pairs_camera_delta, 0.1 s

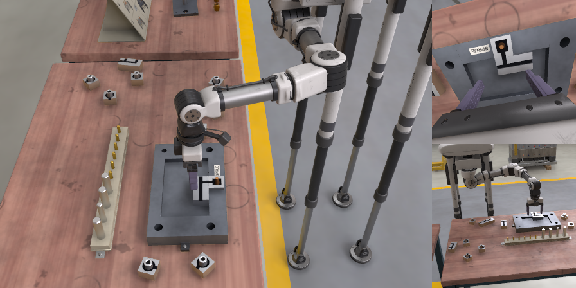R -61 72 1299, 0 72 70, 6 70 -71, 90. Base. Camera 1895, -1 -72 -70

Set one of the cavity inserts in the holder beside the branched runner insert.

position x=-40 y=-39 z=+33 rotation rx=+0.0 ry=-2.9 rz=-2.8 grip=-40 | base forward=+0 left=+0 turn_left=+0.0
